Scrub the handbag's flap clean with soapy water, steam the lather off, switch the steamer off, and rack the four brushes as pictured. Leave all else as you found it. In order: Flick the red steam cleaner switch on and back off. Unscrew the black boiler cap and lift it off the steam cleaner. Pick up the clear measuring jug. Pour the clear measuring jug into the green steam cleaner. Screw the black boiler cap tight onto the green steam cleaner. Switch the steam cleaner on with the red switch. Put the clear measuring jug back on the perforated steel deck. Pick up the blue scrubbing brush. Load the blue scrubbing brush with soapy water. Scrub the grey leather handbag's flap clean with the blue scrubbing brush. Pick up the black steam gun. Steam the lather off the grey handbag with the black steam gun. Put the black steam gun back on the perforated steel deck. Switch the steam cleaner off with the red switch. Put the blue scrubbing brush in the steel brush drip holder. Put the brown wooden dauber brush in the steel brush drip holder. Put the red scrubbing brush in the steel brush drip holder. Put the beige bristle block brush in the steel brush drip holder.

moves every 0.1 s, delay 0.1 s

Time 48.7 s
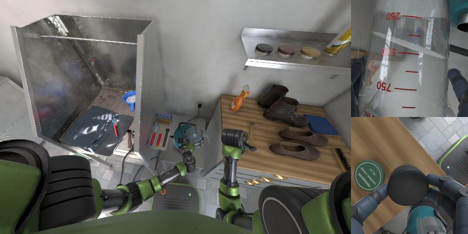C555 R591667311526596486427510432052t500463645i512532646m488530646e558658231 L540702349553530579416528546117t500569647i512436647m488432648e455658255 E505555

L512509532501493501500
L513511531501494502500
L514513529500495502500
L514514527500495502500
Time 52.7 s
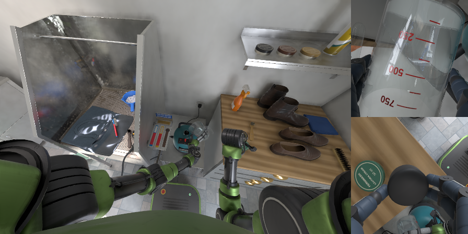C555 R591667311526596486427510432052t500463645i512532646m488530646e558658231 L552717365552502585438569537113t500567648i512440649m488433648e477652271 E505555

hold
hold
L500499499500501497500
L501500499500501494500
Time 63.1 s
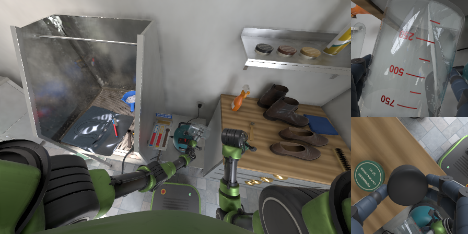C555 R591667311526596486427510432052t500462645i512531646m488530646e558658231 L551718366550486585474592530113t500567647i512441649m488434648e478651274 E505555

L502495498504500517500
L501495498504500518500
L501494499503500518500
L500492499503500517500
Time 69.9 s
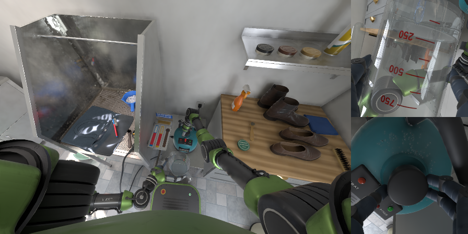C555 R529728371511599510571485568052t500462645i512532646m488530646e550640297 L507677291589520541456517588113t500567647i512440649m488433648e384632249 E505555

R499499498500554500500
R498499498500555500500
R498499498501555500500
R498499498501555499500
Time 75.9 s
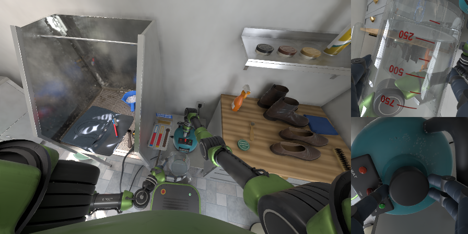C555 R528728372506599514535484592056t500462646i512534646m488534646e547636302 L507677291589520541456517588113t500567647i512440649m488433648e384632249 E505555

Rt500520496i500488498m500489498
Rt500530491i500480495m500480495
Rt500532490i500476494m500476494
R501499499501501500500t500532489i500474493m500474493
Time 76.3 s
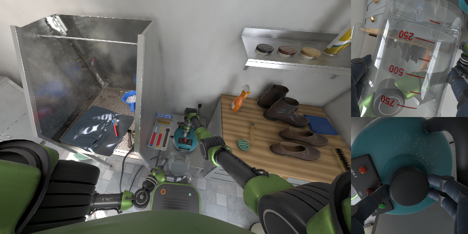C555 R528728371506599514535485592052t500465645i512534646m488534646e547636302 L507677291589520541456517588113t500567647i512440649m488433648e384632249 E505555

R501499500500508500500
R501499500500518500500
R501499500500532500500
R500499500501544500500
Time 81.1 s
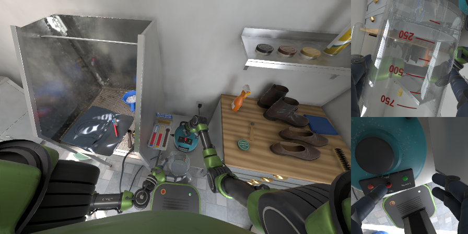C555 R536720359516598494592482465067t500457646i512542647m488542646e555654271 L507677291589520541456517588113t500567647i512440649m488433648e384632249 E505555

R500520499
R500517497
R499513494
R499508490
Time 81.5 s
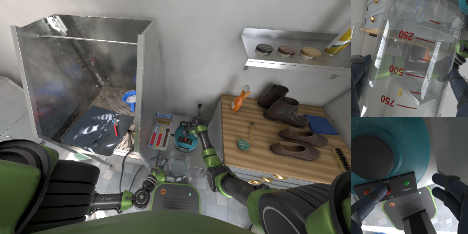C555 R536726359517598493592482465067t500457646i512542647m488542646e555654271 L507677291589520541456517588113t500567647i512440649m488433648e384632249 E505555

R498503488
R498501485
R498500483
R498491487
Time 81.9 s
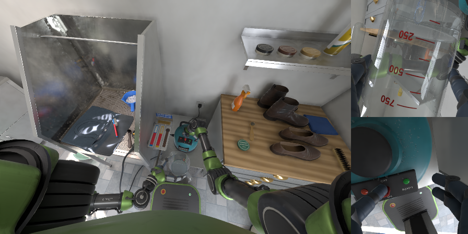C555 R535727354516598494592483465067t500457646i512542647m488542646e555655267 L507677291589520541456517588113t500567647i512440649m488433648e384632249 E505555

R499481491
R498472489
R498466485
R497462480
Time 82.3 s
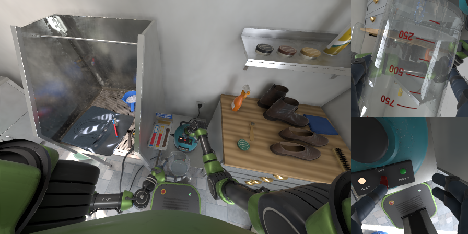C555 R534721352516598494592483465068t500457646i512542647m488542646e556656263 L507677291589520541456517588113t500567647i512440649m488433648e384632249 E505555

R499459477500501499500
R512459470501506493500
R527458463502513486500
R538457457503518481500
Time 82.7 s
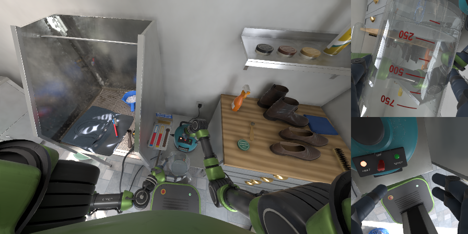C555 R537706342522597494589477460068t500457646i512542647m488542646e557658254 L507677291589520541456517588113t500567647i512440649m488433648e384632249 E505555

R542457455504520478500
R543457454504521478500
R543457454504522477500
R543457454505522477500
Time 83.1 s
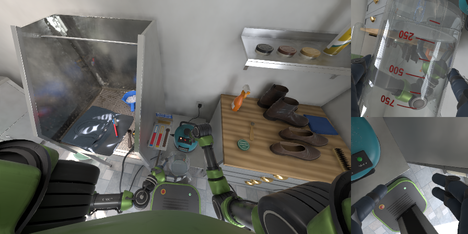C555 R551692327543590491569460440068t500457646i512542647m488542646e560659241 L507677291589520541456517588113t500567647i512440649m488433648e384632249 E505555

R543457453505522477500
R542458452506522477500
R543460451506522477500
R544465450505523476500
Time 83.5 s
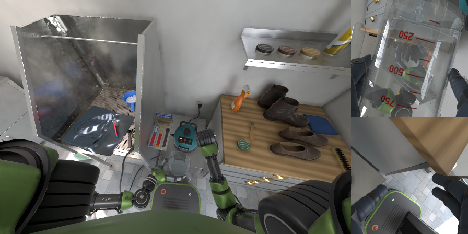C555 R564679314559579484544452425068t500457646i512542647m488542646e563658231 L507677291589520541456517588113t500567647i512440649m488433648e384632249 E505555

R547470449504524475500
R549477448503525474500
R551482447502525473500
R551485446502525472500
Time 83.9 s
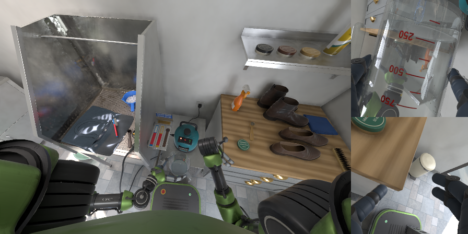C555 R579669296572562470508449415068t500457646i512542647m488542646e567656220 L507677291589520541456517588113t500567647i512440649m488433648e384632249 E505555

R548487448502523472500
R534491462501516479500
R519495479
hold
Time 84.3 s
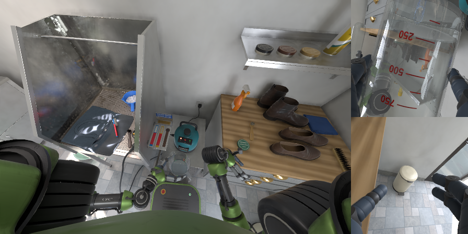C555 R594665280577541452473453416068t500457646i512542647m488542646e568653211 L507677291589520541456517588113t500567647i512440649m488433648e384632250 E505555

hold
hold
R500500500
hold
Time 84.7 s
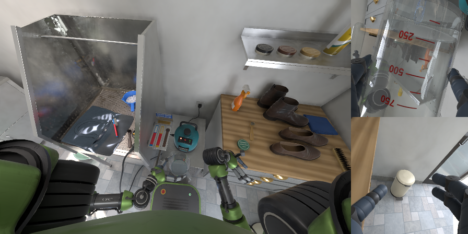C555 R594665280578540451472453416068t500457646i512542647m488542646e568653211 L507677291589520541456517588113t500567647i512440649m488433648e384632249 E505555

B499503499
B495512497
B489524494
B484537491
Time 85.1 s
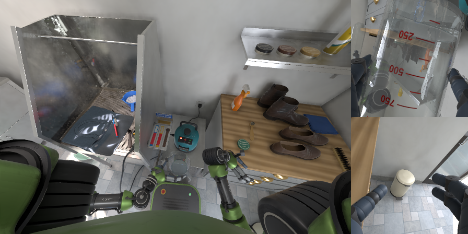C555 R593665280578540451472453416068t500457646i512542647m488542646e565653210 L505677291589521541456517588113t500567647i512440649m488433648e382632248 E505555

L494499497 B480547488
B477554486
B475557485
B475557486
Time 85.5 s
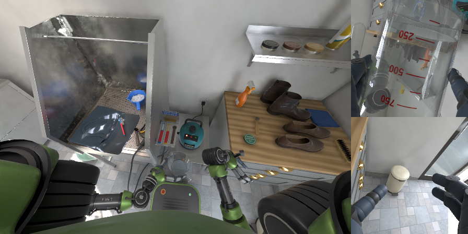C555 R594664280578540452472453416068t500457646i512542647m488542646e568653211 L507677291589520541456517588113t500567647i512440649m488433648e385632250 E505555

B477554487
B480547488
B484538490
B489526493
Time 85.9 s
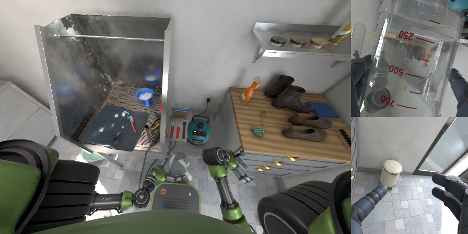C555 R595664280578540452472453416068t500457646i512542647m488542646e569653211 L507677291589520541456517588113t500567647i512440649m488433648e386633250 E505555

B494514496
B499506499
B502510500
B504521500
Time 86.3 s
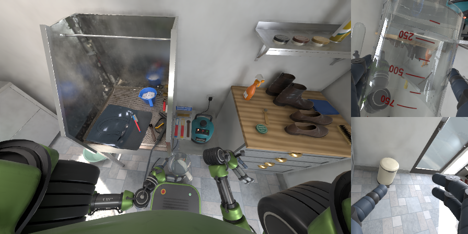C555 R594665280578540451472453416068t500457646i512542647m488542646e566653211 L507677291589520541456517588113t500567647i512440649m488433648e384633250 E505555

B506534500
B507545500
B508553500
B509558500
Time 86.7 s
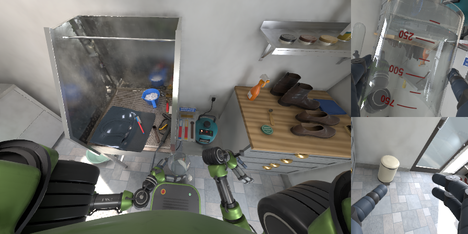C555 R594664280578540452472453416068t500457646i512542647m488542646e567653211 L506677291589520541456517588113t500567647i512440649m488433648e383632249 E505555

B510561500
B511563500
B511563500
B510561500
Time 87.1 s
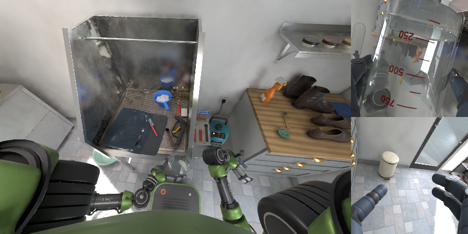C555 R594665280578540452472453416068t500457646i512542647m488542646e564653212 L506677291589520541456517588113t500567647i512440649m488433648e381633251 E505555

B509557500
B508551501
B507542501
B505532500
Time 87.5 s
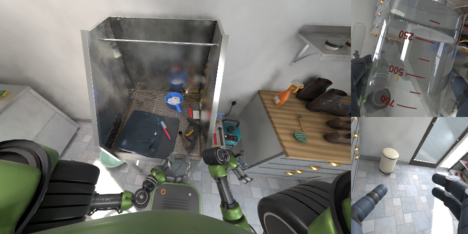C555 R595664280578540451472453416068t500457646i512542647m488542646e569653211 L507677291589520541456517588113t500567647i512440649m488433648e386632249 E505555

B504522500
B502511500
hold
hold
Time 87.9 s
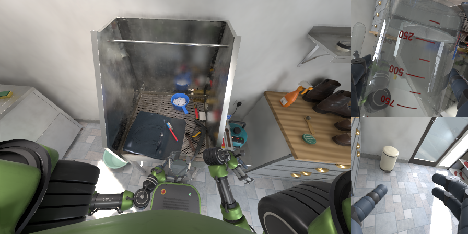C555 R595664280578540451472453416068t500457646i512542647m488542646e569653210 L508677291589520541456517588113t500567647i512440649m488433648e386633249 E505555

B500500500
hold
hold
hold
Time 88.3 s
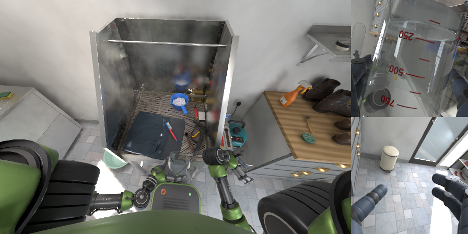C555 R594665280578540452472453416068t500457646i512542647m488542646e568653211 L507677291589520541456517588113t500567647i512440649m488433648e384632250 E505555

L496499514500492500500
L493499528501485500500
L489499540501479500500
L487499544502477500500
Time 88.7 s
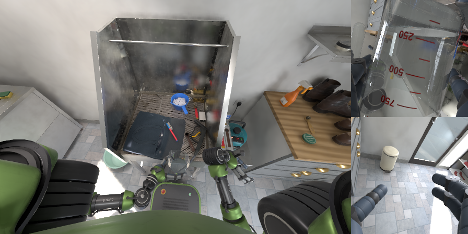C555 R594665280578540451472453416068t500457646i512542647m488542646e568653211 L505677297585520549447517583113t500567647i512440649m488433648e388635242 E505555

L486498546502476500500
L486498547501475500500
L485498548501475500500
L485498549501476500500
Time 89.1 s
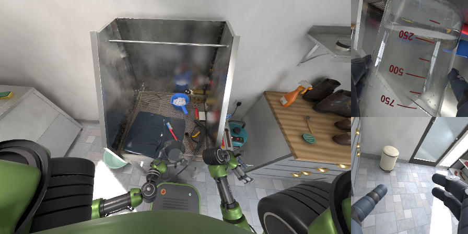C555 R594665280578540452472453416068t500457646i512542647m488542646e568653211 L499676315565519573424515564113t500567647i512440649m488433648e399641232 E505555

L484498550501476500500
L483498551501476500500
L483498553501476499500
L482498555501476499500
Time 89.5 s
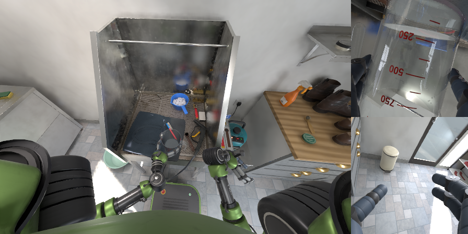C555 R594665280578540452472453416068t500457646i512542647m488542646e568653211 L493676333543518588410515541113t500567647i512440649m488433648e414649229 E505555

L481497556501476499500
L480497557501476499500
L480497557501477499500
L480497557501478499500
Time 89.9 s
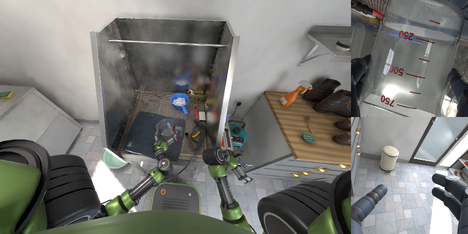C555 R594665280578540452472453416068t500457646i512542647m488542646e567653211 L486676352518516597402516516113t500567647i512440649m488433648e432655235 E505555

L479497557501479499500
L479496557501479499500
L478496557500480498500
L478496556500480498500
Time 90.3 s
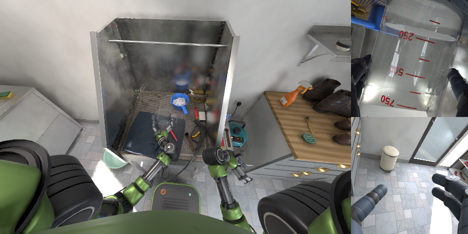C555 R594665280578540452472453416068t500457646i512542647m488542646e567653211 L479675371495515599402517492113t500567647i512440649m488433648e447659249 E505555

L478496556500481498500
L478496556500481499500
L478497557500482499500
L477498557499482499500
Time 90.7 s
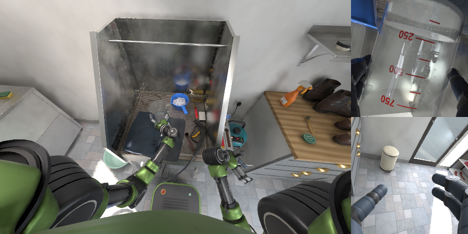C555 R594665280578540452472453416068t500457646i512542647m488542646e567653211 L472674388476515596405518473113t500567647i512440649m488433648e458657268 E505555

L478501556498483498500
L479506556496484498500
L481514552494485498500
L483520547492486498500
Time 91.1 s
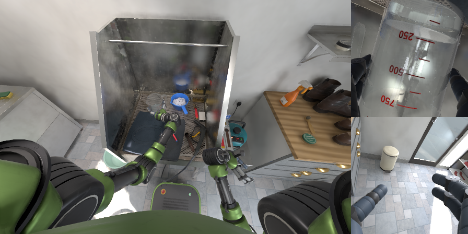C555 R594665280578540452472453416068t500457646i512542647m488542646e567653210 L464676407458518589413519455113t500567647i512440649m488433648e467648291 E505555

L487517532493490498500
L493510516
hold
hold
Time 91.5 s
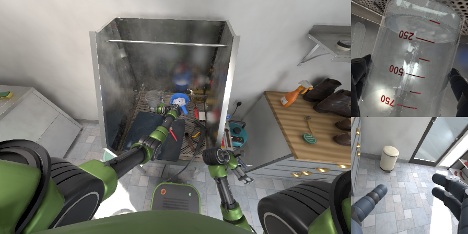C555 R594665279578540451472453416068t500457646i512542647m488542646e567653210 L460682417449525582418517445113t500567647i512440649m488433648e471639304 E505555

L500498499500500500500
hold
hold
hold
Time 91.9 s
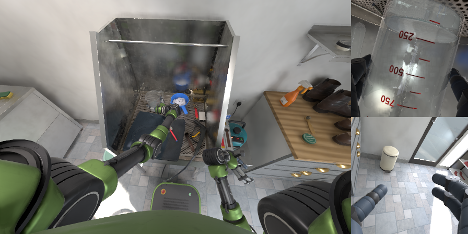C555 R594665279578540451472453416068t500457646i512542647m488542646e567653210 L460682418449525582418517445113t500567647i512440649m488433648e471638305 E505555

L500506498
L501511498501501500500
L501514498
L501512499
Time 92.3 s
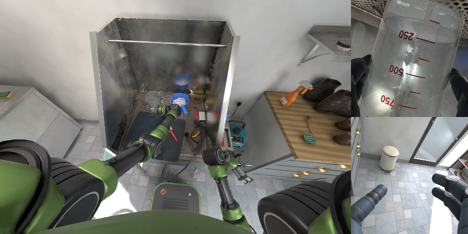C555 R594665279578540451472453416068t500457646i512542647m488542646e567653210 L460684417449525583418517445113t500567647i512440649m488433648e472638306 E505555

L500509499
L500507499
L500505499
hold
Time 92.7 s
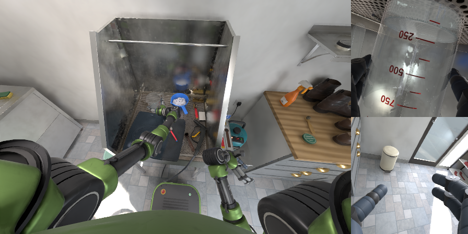C555 R594665279578540451472453416068t500457646i512542647m488542646e567653210 L460688417450524583418517445113t500567647i512440649m488433648e473636308 E505555

hold
hold
hold
Lt500489503i500514502m500506502
